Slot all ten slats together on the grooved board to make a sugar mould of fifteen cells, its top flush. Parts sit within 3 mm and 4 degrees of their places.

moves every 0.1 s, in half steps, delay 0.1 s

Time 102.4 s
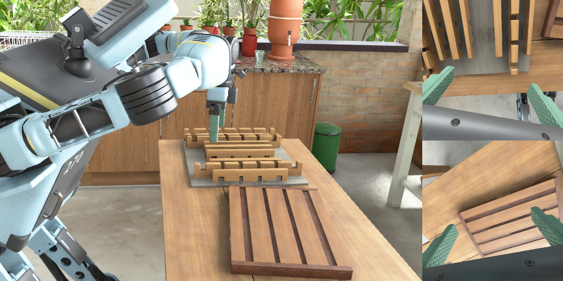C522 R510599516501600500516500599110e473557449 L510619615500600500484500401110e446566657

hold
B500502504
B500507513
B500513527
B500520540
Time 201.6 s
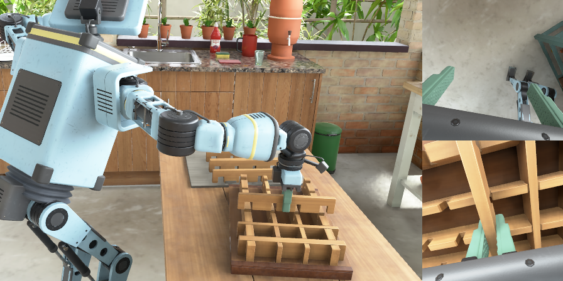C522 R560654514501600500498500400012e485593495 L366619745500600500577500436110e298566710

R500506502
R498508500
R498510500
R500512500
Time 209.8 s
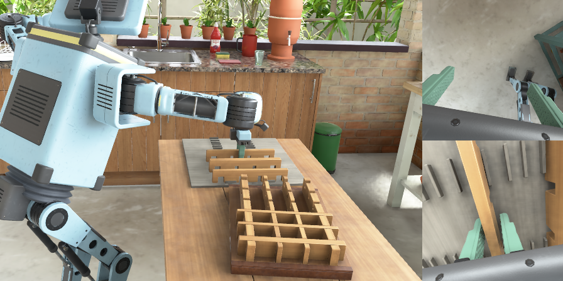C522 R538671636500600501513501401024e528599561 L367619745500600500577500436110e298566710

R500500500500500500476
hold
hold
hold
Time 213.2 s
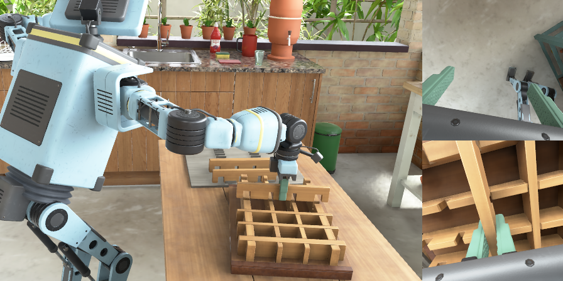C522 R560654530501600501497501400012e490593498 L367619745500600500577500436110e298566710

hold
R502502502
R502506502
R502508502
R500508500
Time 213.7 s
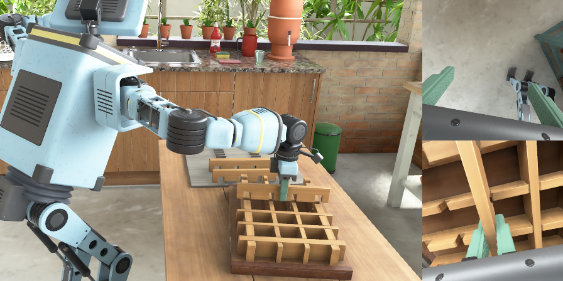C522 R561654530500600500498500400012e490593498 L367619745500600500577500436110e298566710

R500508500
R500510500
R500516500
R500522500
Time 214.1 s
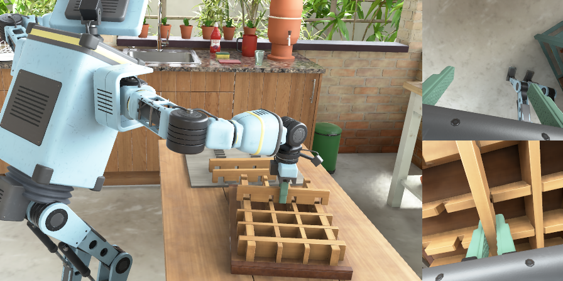C522 R561657530500600500498500400012e491593499 L366619745500600500577500436110e298566710

R500522500
R500520500
R500516500
R500512500
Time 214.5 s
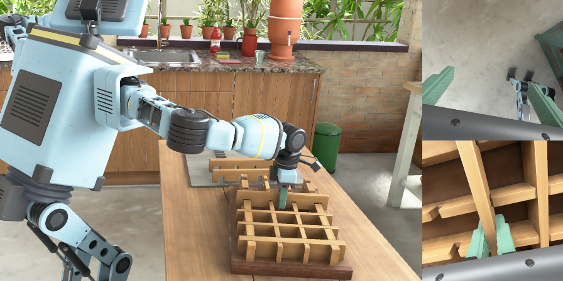C522 R561661530500600500498500400012e491593499 L367619745500600500577500436110e298566710

hold
hold
R502504500
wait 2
R498504500
R496502500
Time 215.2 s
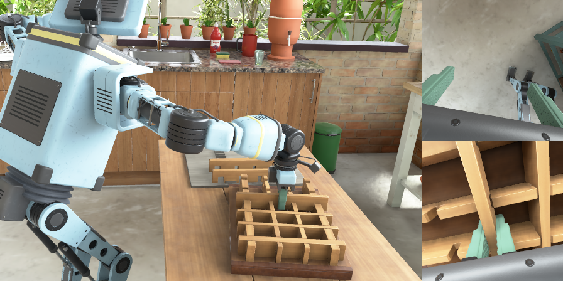C522 R561662530501600501498501400012e491593499 L366619745500600500577500436110e298566710

R494502500
R496502500
hold
R498504502
R500504502
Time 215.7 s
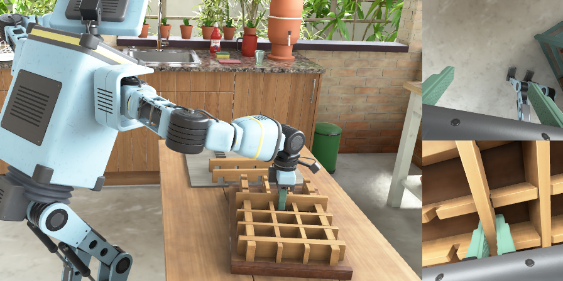C522 R560662530501600501497501400012e491593499 L367619745500600500577500436110e298566710

R502504500
R502502500502500502500
hold
hold
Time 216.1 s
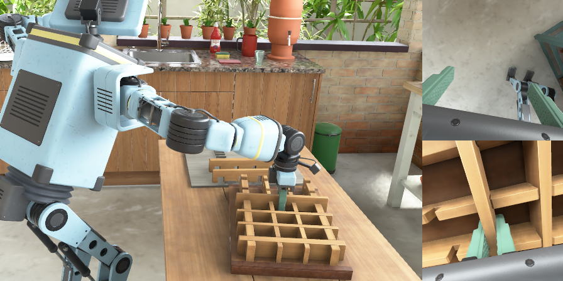C522 R561662530501600501497501400012e491593499 L366619745500600500577500436110e298566710

R500510500
R502518500
R502522500
R502520500e504508502
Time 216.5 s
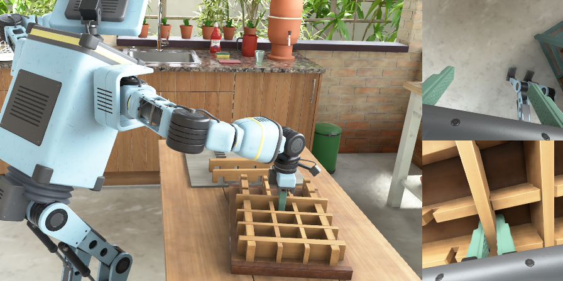C522 R560664530500600501497501400012e491593499 L366619745500600500577500436110e298566710

R500518500
R502514500
R502508500
R502506500
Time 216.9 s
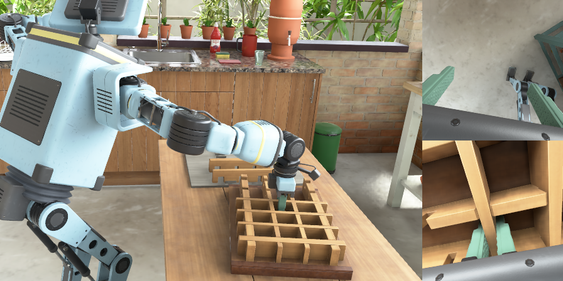C522 R561667530500600501497501400012e492594500 L366619745500600500577500436110e298566710

R502504500
R502504500500500500500
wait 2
R502504500500500500512
R502502500
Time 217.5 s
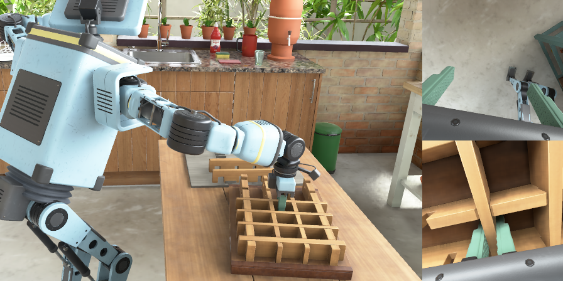C522 R561667530500600501497501400012e492594500 L366619745500600500577500436110e298566710

hold
hold
hold
hold
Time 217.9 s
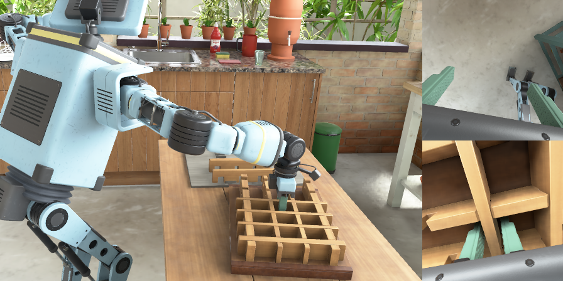C522 R561667530500600501497501400024e492594500 L367619745500600500577500436110e298566710

hold
R500474500
R500446500
R496426506500498500500
R493420522500496500500e498500498
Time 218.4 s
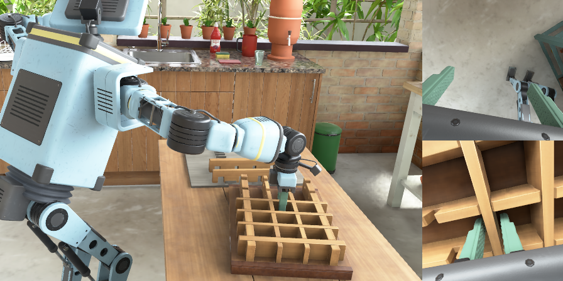C522 R561661530500600501497501400024e491593499 L367619745500600500577500436110e298566710

R485444555500496500500e510504507
R477478589500494500500e519502513
R470502606500492502500
R472506611500492500500
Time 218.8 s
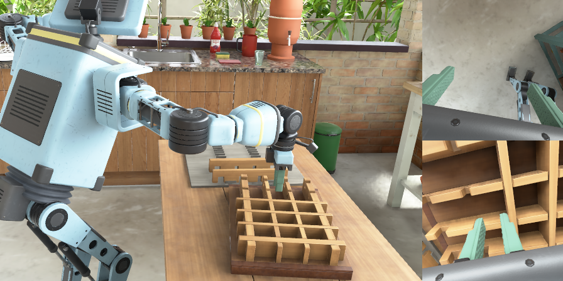C522 R558650541500600501501501400024e492593500 L366619745500600500577500436110e298566710

R470512608500492500500
R470512608500492500500
R470512608502492500500
R470510606502494500500
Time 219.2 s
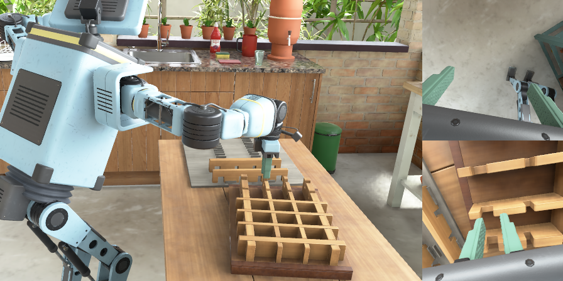C522 R551652565501600500507500400024e501592506 L367619745500600500577500436110e298566710

R472510597500494500500
R477508585500494500500
R482506567502494502500
R485504547
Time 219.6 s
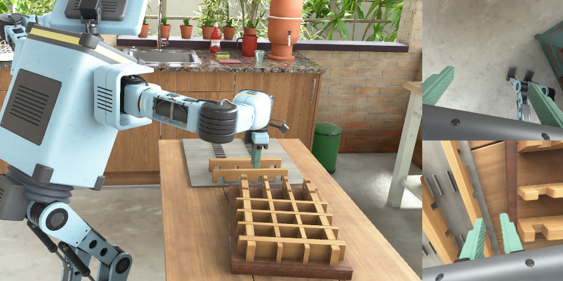C522 R546654586501600501512501401024e511592517 L367619745500600500577500436110e298566710

R493502526
hold
R500500500
hold
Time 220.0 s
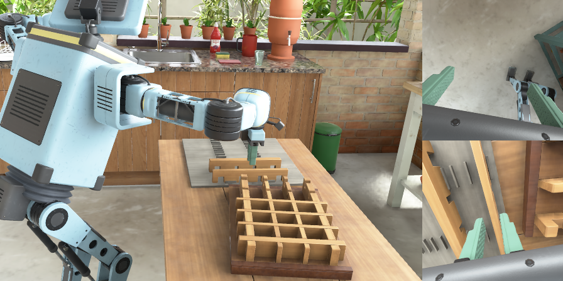C522 R544654593500600501513501401024e514593521 L367619745500600500577500436110e298566710

R500504500
R500526500
R498550498498500498500
R498566498
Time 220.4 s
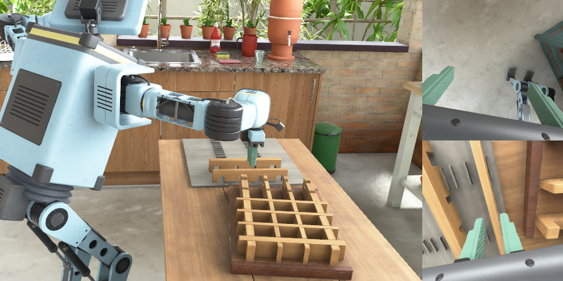C522 R544656593500600502513502401024e514593521 L366619745500600500577500436110e298566710

R500568500
R502554500
R500534500
R500514500
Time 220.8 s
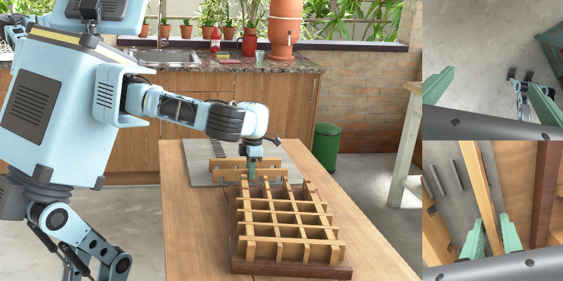C522 R544670593501600501513501401024e515595523 L367619745500600500577500436110e298566710

hold
hold
R500500500500500500476
hold
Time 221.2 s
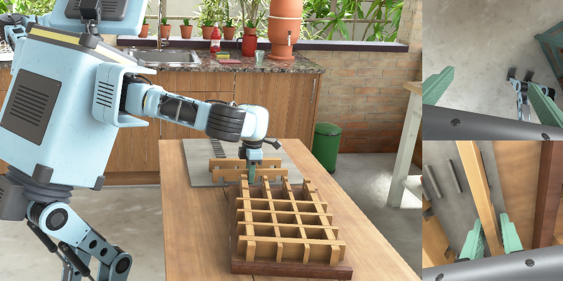C522 R544672593501600501513501401024e515595524 L367619745500600500577500436110e298566710

hold
hold
hold
hold
R500476500
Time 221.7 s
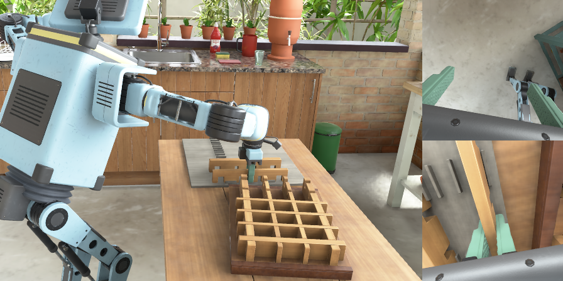C522 R544672593501600501513501401012e515595524 L367619745500600500577500436110e298566710

R500448500
R500420498
R503410490
R517426457500504500500
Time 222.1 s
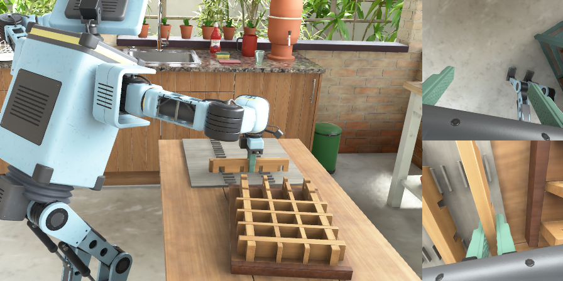C522 R544659592501600501513501401012e514593522 L367619745500600500577500436110e298566710

R531454422500508502500e463498452
R540478400500512502500e457504445 Le500508502
R540492394500512500500e459506452
R542496396500510498500
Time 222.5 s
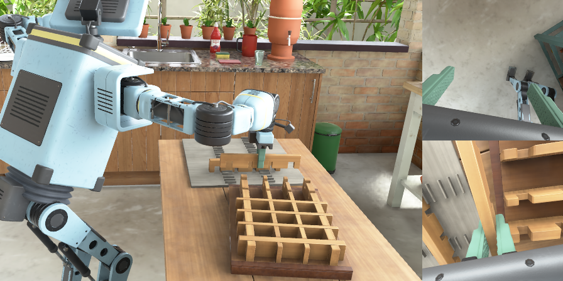C522 R550650575500600501507501400012e507593513 L367619745500600500577500436110e298567711

R540502396498510500500
R535500406498510500500
R531502418500508500500
R524512439
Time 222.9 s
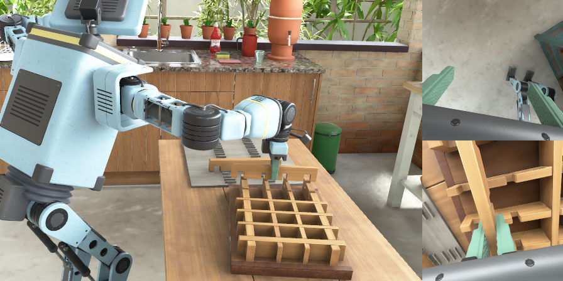C522 R558650554500600501499501400012e499592505 L367619745500600500577500436110e298566711

R516520461
R507514482
R502504494498502498500
hold
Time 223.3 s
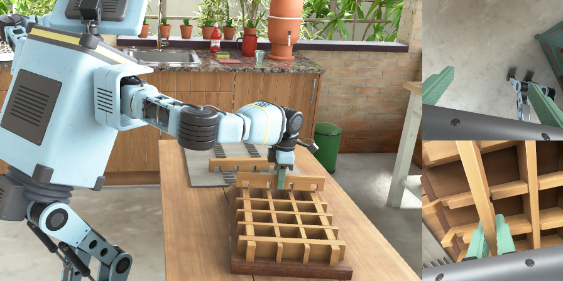C522 R561653546500600501498501400012e497592503 L367619745500600500577500436110e298566711

R500500502500500500500
hold
hold
R500502500e498508498
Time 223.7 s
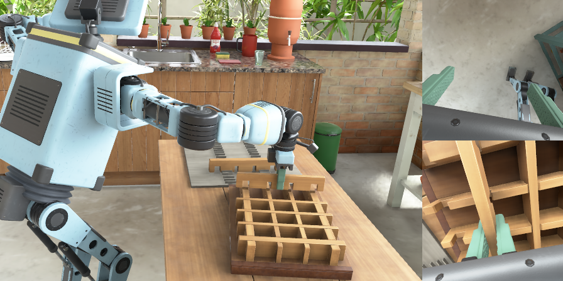C522 R561653546501600501498501400012e497592503 L367619745500600500577500436110e298566711

R500506502
R500508502
R500510500
R500508500
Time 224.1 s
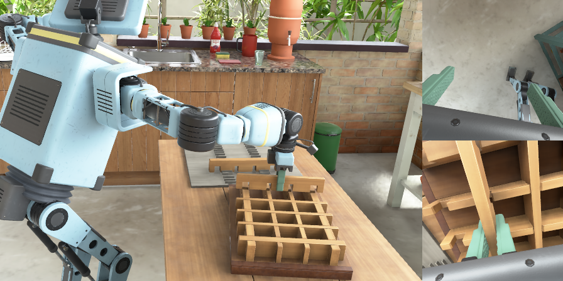C522 R561655547501600501498501400012e497593503 L367619745500600500577500436110e298566711

R500510500
R498516500
R500524500500500502500
R500526500
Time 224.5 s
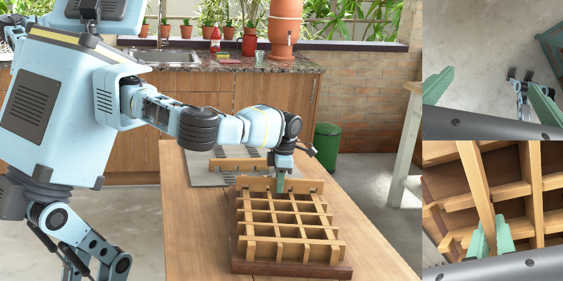C522 R561657547501600501498501400012e497593503 L366619745500600500577500436110e298566711

R500524500
R500520500
R500514500
R500510500
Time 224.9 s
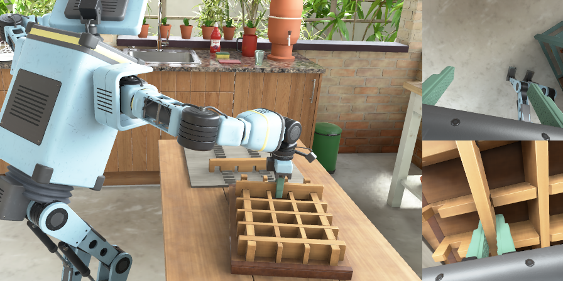C522 R561661547501600501498501400012e498593504 L366619745500600500577500436110e298566711

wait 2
R504506500
R506504500
R508504498
hold
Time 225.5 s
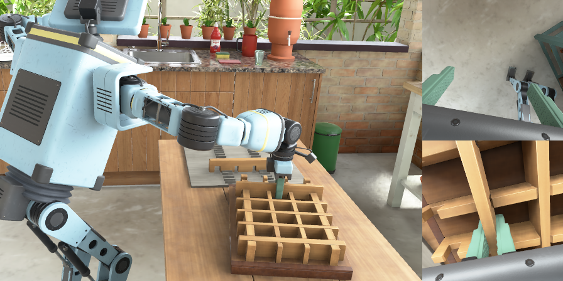C522 R561661547501600501498501400012e498593504 L366619745500600500577500436110e298566711

R504506500
R504506502
R500506502
R496506500
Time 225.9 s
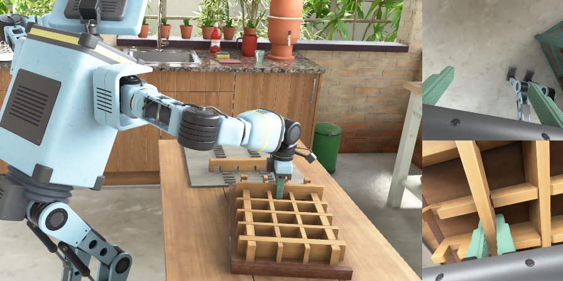C522 R561662547501600501497501400012e498593504 L366619745500600500577500436110e298566711

R498506500500500502500
R500506500
hold
hold
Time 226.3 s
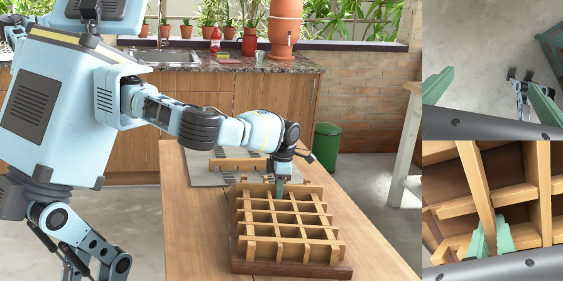C522 R561662547502600501497501400012e498593504 L366619745500600500577500436110e298566711

hold
R498502500500500504500
R494500500
R494500500
R494500498
R496502500
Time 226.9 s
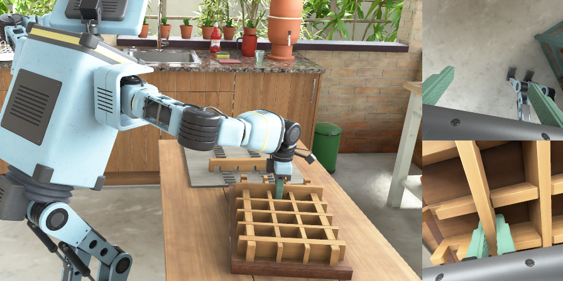C522 R561662547501600501497501400012e497593504 L367619745500600500577500436110e298566710

R498502502
R500504502
R502504500
hold
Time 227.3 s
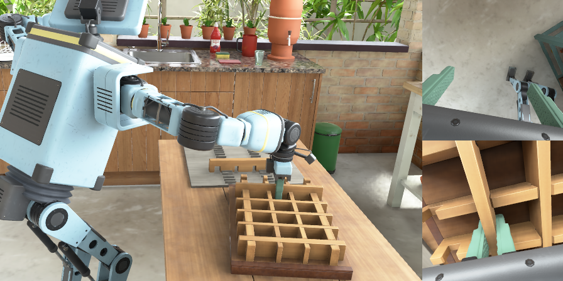C522 R561662547501600501497501400012e498593504 L366619745500600500577500436110e298566711

hold
R500512500500500504500
R500520500
R502524500
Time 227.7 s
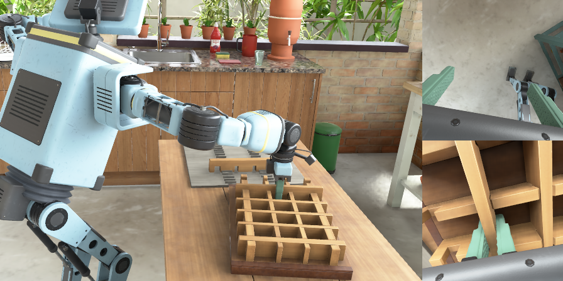C522 R561663547500600500497500400012e498593504 L366619745500600500577500436110e298566711

R502522500
R502520500
R500516500
hold
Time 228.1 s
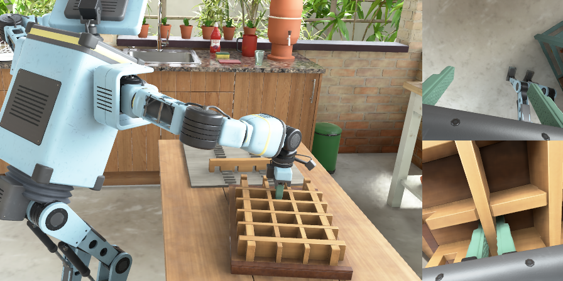C522 R561667547500600500497500400012e499593505 L366619745500600500577500436110e298566711

R502506500
hold
hold
R502504500500500500512
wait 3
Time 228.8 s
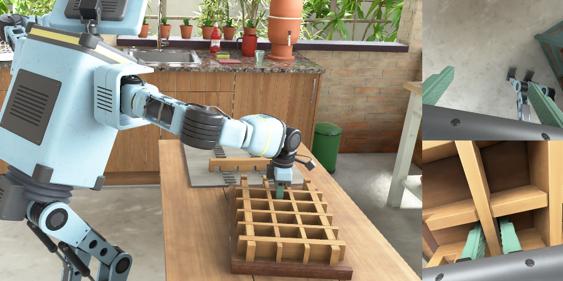C522 R561667547500600501497501400024e499593505 L367619745500600500577500436110e298566711

R498498500
hold
hold
hold
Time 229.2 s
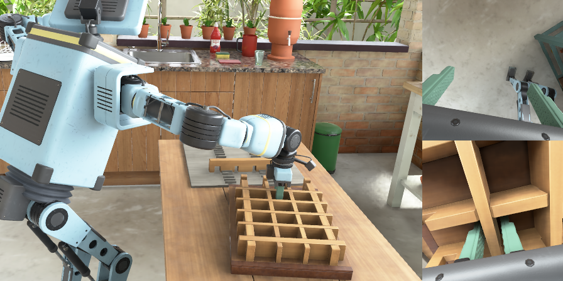C522 R561667547500600501497501400024e499593505 L366619745500600500577500436110e298566711

R500476500e496508496
R500450502
R500428504500498500500
R497422512
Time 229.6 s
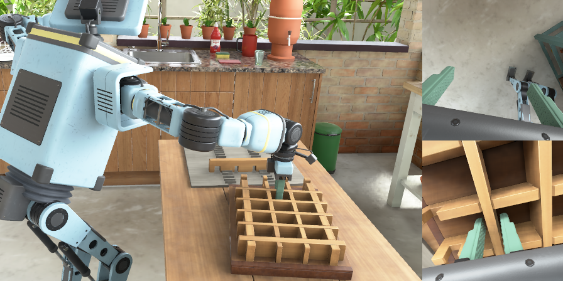C522 R561660547500600501497501400024e498593504 L367619745500600500577500436110e298566711

R487440545500496500500
R475470581500494500508
R470494598500494500500
R468506600500494500500
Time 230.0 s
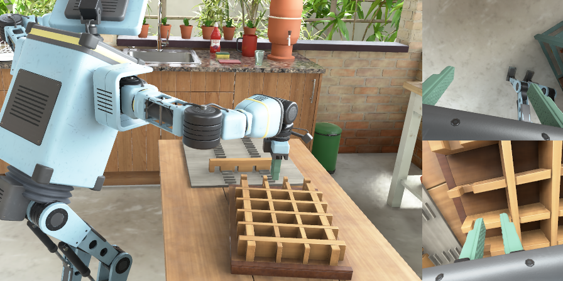C522 R557649559500600500501500400030e500592506 L366619745500600500577500436110e298566710

R468508602500492500500
R468508602502492500500
R470510602502494500500
R470510600500494500500
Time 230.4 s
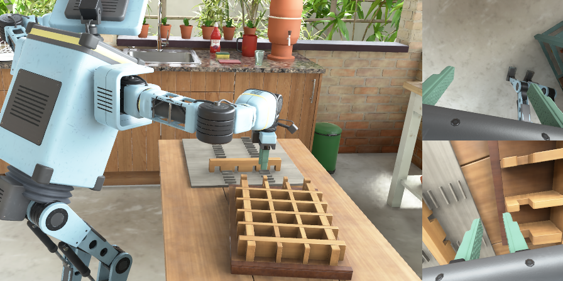C522 R551651581500600501506501400032e508592514 L367619745500600500577500436110e298566711

R468510600500494500500
R470508598502494500500
R473508591502494500500e536498562
R476508577500494500500
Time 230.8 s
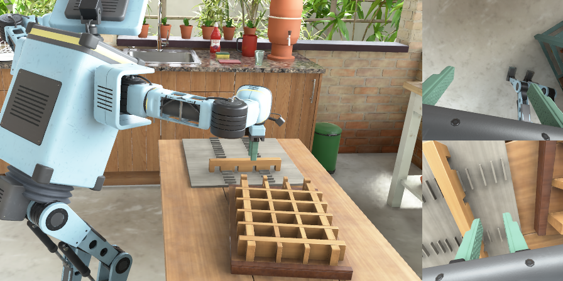C522 R544653602500600501510501401032e517593527 L367619745500600500577500436110e298566711

R482504561
R487504543500498500500
R493502524
hold
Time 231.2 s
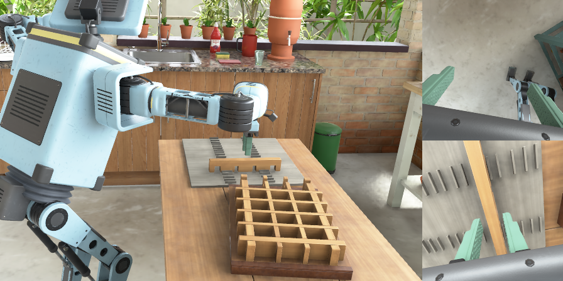C522 R541654614500600501513501401032e523593539 L367619745500600500577500436110e298566711

hold
hold
hold
R500526500
R498554498
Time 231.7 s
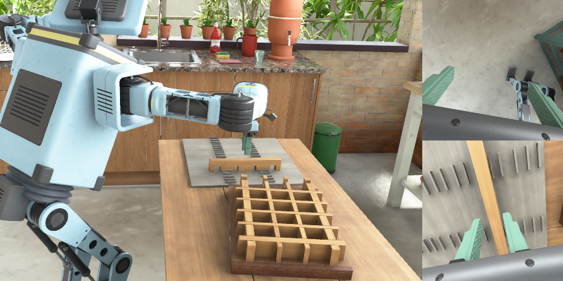C522 R541654615500600501513501401032e523593539 L367619745500600500577500436110e298566711

R498572498
R500572500
R500554500
R500532500
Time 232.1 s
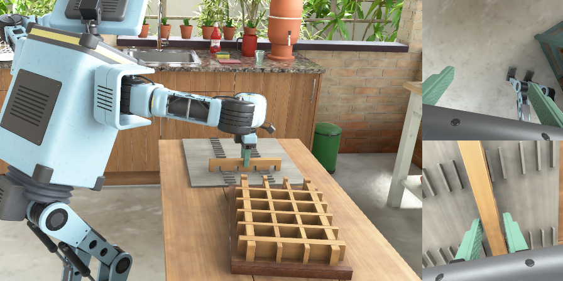C522 R540668615500600501513501401032e523596541 L367619745500600500577500436110e298566711

R500514500
hold
hold
R500500500500498502468
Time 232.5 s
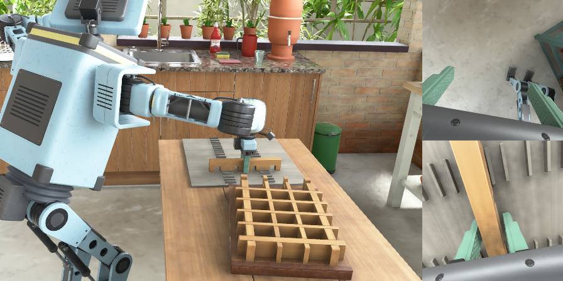C522 R540672615500600501513501401032e524598541 L367619745500600500577500436110e298566711

hold
R500500500500500500500
hold
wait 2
R500478500
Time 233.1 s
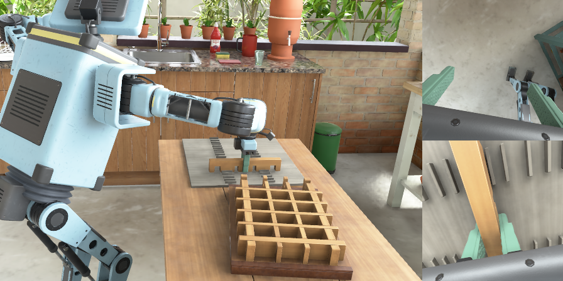C522 R540672615500600501513501401020e524598541 L367619745500600500577500436110e298566711

R500452500
R500428500
R502416494
R516424469500504500500
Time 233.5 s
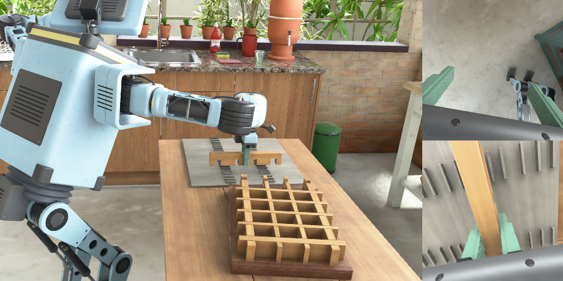C522 R540663614500600501513501401020e523596540 L367619745500600500577500436110e298566711

R528444437500506500500
R535470414500508500500
R539486406500508500500
R540496404500510500500
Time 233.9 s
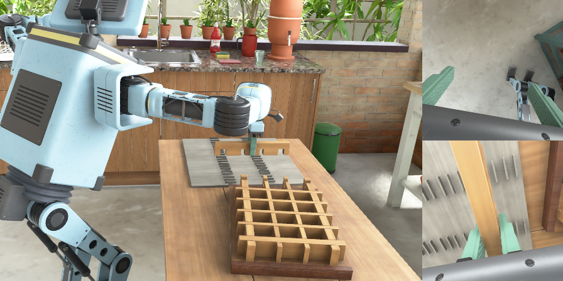C522 R545651603500600501510501400020e519593530 L367619745500600500577500436110e298566711

R540498404500510500500
R542496404498510500500
R539496406498510500500
R535500414500508500500e470504464 Le500500500
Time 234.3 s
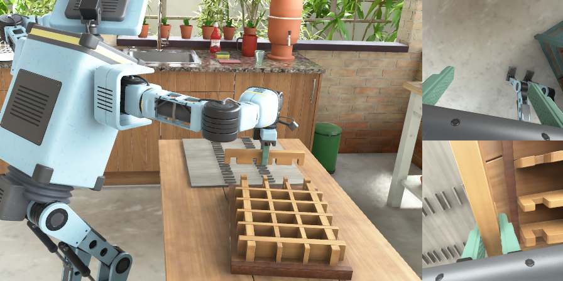C522 R554650582500600501502501400020e511592517 L367619745500600500577500436110e298566711

R530504428500506498500e476506471
R523512449e485504483
R514518467
R507514484
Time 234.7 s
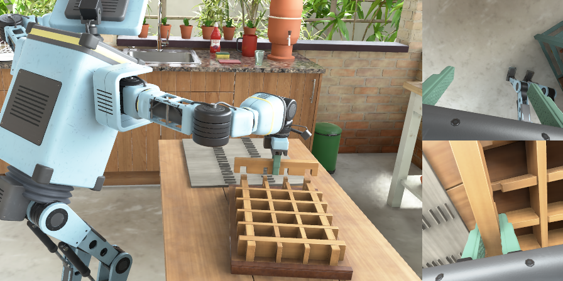C522 R561651566501600501498501400020e506593511 L367619745500600500577500436110e298566711

hold
hold
hold
hold
R498504500500500502500
